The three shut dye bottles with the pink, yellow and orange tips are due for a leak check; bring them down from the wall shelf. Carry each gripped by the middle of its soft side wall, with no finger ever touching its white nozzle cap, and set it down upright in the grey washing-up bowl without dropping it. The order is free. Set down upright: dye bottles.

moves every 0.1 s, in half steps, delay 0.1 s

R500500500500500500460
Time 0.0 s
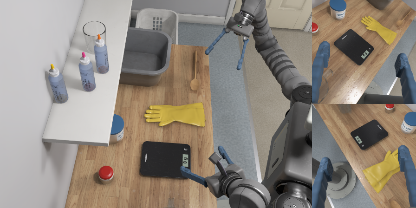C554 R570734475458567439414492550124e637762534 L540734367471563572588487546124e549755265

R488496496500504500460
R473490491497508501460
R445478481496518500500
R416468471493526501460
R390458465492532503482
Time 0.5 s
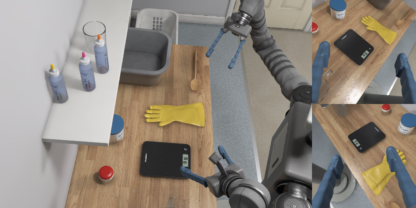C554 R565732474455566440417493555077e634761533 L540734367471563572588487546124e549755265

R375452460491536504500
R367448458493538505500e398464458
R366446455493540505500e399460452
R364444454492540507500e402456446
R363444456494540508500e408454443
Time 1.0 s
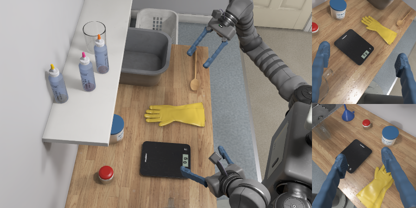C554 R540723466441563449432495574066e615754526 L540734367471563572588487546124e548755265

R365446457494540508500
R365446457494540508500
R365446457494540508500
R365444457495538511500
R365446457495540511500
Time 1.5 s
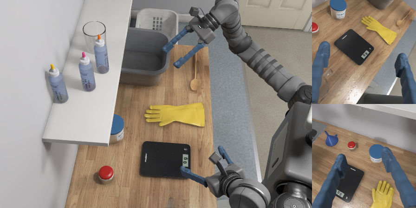C554 R514712457427559464454497589066e598744514 L540734367471563572588487546124e548755265

R365446457495540511500e440432419
R367446458496540509500e452420418
R370448460496540509500e463412414
R382452463496538509500e472414417
R394456469497534510500e478424419
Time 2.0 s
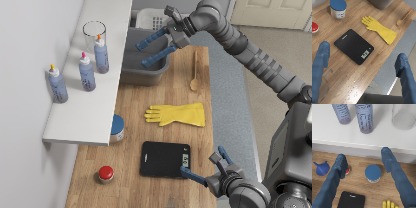C554 R487702448418554483478499598066e586729498 L540734367471563572588487546124e548755265

R418464477497526510500e483442431
R438474485498520508500e488460445
R462484492e493476465
R479490496
hold
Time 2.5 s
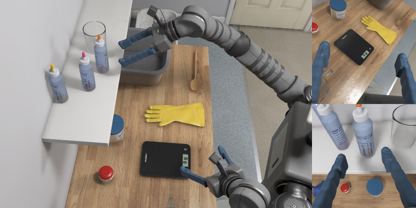C554 R473696444414551495494499600066e582717484 L540734367471563572588487546124e548755265

R496498498499502502500
R498500499
hold
hold
R490506502499500497500
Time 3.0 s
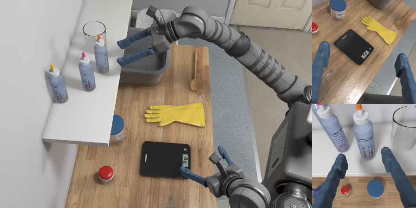C554 R472695444414550495495500600066e582716483 L540734367471563573588487546124e549755265

R476516504499500493500
R452528503501500489500
R431536503501500489500
R421536501501500489500
R424532500
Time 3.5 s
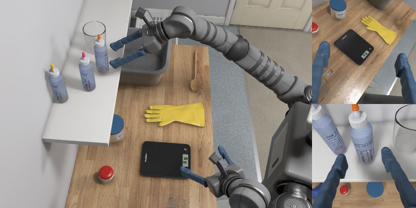C554 R463700445417555495494500600066e578715473 L540734367471563572588487546124e549755265

R436524499500500496500
R451516500
R467510499
hold
hold
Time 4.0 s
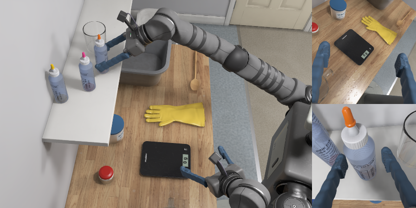C554 R454704445418557495494500600066e575713459 L540734367471563572588487546124e549755265

R497500501500502500471
hold
hold
hold
hold
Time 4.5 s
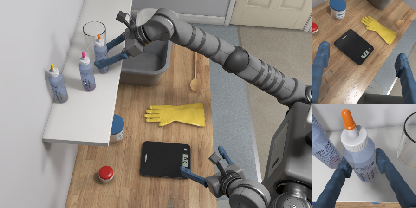C554 R453704445418557496495501600040e575713458 L540734367471563573588487546124e549755265

hold
R508488502500500500497
R521474506500502500500
R549462522500506500500
R574460539500510500500
R597468562500516500500
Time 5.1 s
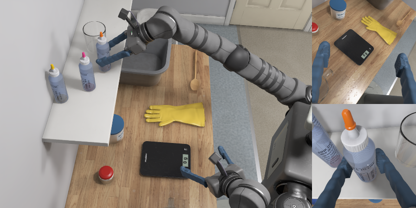C554 R457700446418557497497500600039e578711465 L540734367472563573588487546124e549755265

R607482576501520498500
R607502590499520497500e555514631
R600524599500520496500e556524624
R586550606499520497500e561530620
R567572607499518497500e562536612
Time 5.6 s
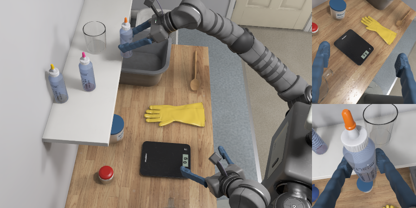C554 R475697460418557507508500600039e586713487 L540733367472563573588487546124e549755265

R548590605499516497500
R533602604500514496500
R520610599500512496500
R511612595499512497500
R503616593499510497500
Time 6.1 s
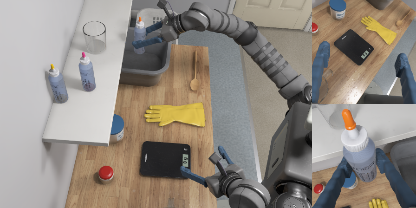C554 R485714481420558516519500598039e597723507 L540734367472563573588487546124e549755265

R496616592499510497500
R492616592499510497500
R488616590501510498500
R484616590500510500500
R481614591500510500500
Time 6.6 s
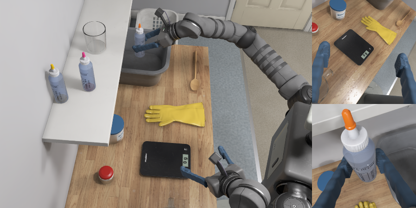C554 R485737499422559521526500596039e602738517 L540734367471563573588487546124e549755265

R477612591500510500500
R472612591500510500500
R466612590500512500500
R464610589501512498500
R462606584501512498500
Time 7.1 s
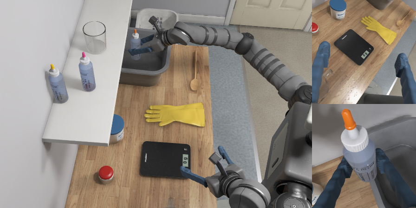C554 R480759517424559526533500594039e605751520 L540734367471563573588487546124e549755265

R463600578500510500500
R470582563500508500500
R477562546500506500500
R487536527
hold
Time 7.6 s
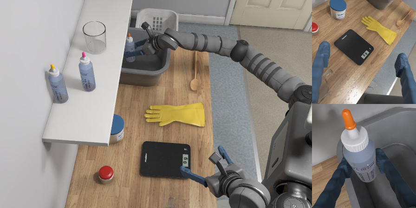C554 R473778532426560531539500592039e602760518 L540734367471563572588487546124e549755265

R497506505502502501500
hold
hold
hold
R495514511500502500500
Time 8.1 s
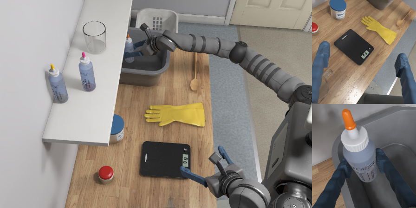C554 R472780533426559532540500592039e601761518 L540734367471563573588487546124e549755265

R489530521500504500500
R480556539500506500500
R471578553500508500500
R466594563500508500500
R464600567500510500500
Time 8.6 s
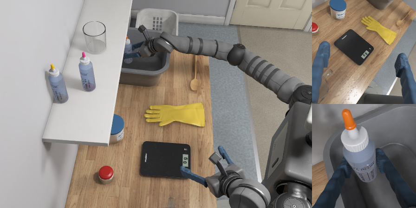C554 R469789540428560535543500590039e597765514 L540734367471563572588487546124e549755265

R467600566499510502500
R470598559499510502500
R477590546500508500500
R484578532
R491564518
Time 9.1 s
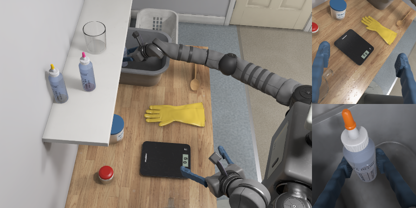C554 R462808551430560538548501588039e588771504 L540734367471563572588487546124e549755265

R496550509
R498530504
hold
hold
hold
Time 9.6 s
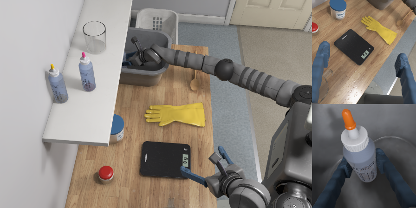C554 R462816553430560539549500587039e586773501 L540734367471563572588487546124e549755265

hold
R500502500
R500506500
R500510500
R500512500
R501512498
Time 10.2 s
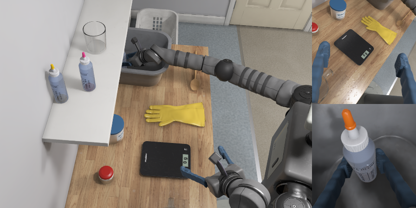C554 R462817553430560539549500587039e586773501 L540734367471563573588487546124e549755265

R501512498
R500514500
R500500500
hold
hold
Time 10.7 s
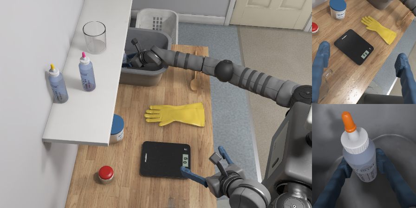C554 R462818553430560539549500587039e586774501 L540734367471563573588487546124e549755265

hold
hold
hold
R500500500500500500519
hold
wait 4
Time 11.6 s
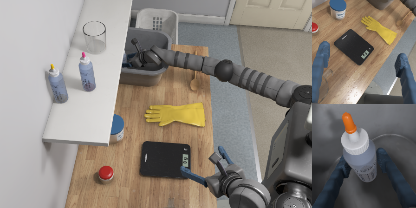C554 R462818553430560539549500587058e586774501 L540734367471563573588487546124e549755265

R500498500 L499500502500500500460
R506490496 L487494507499498502460
R518476491 L470486519499494502460
R537458485498496499500 L444474535498490504500
R557440480497490496500 L420460552497486505500
R574426477496482491500 L399450563497480505460
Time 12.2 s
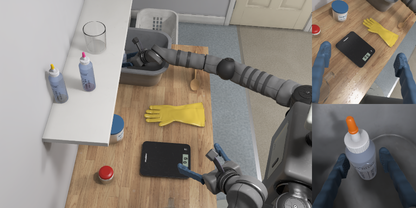C554 R464815552430560539549500587058e590774505 L536732369469563572587488548111e545753268

R589416475495474488500 L388446571497478505481
R592416477494470486500 L382444575497476505500
R591420479494468486508 L379442576497474505500
R581428482494470486500 L377440575497474505500
R570438486496472487500 L377440575497474505500
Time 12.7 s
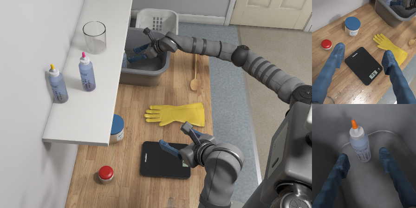C554 R481798547429566525533500594058e611766523 L512720384458564564579491561066e532739289

R555452488496478489500 L377440575497474505500
R540464491497484492500 L377442575497474505500
R525478495498490495500 L377442575497474505500e483438606
L378442573497474505500e487438610
L381442572497474505500e494438614
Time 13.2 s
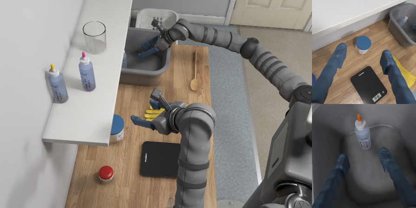C554 R491790545431571515521500598062e617762527 L488708399447565555568494573066e528726309

R502500501498498499500 L384442571496476507500
L393448565495478506500e514434606
L407454556495482506500e520438595
L427464544497486505500e520450577
L446472531499488506500
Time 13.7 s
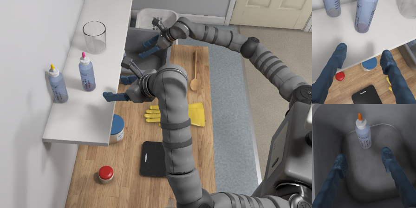C554 R491790545431571514520500598066e617762527 L467698412439566544557499582066e530713330

L466484519
hold
L492496503
hold
L499498502500500500500
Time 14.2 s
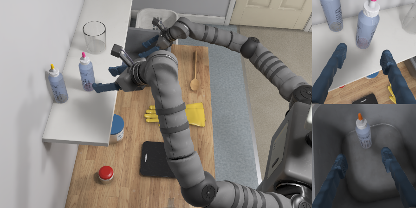C554 R491789545431571514520500598066e617762527 L462695415435564541554500584066e531710334

hold
L500500500
hold
L494508504
L483516512499500497500
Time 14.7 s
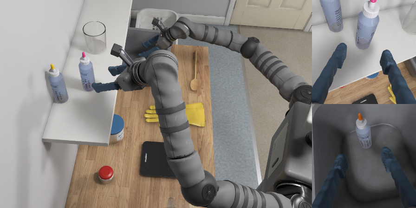C554 R491789545431571514520500598066e617762527 L462695415435564541554500584066e531710334

L464526522497500496500
L451536531496500494500
L441536537496500496500
L438534538496500496500
L444526535
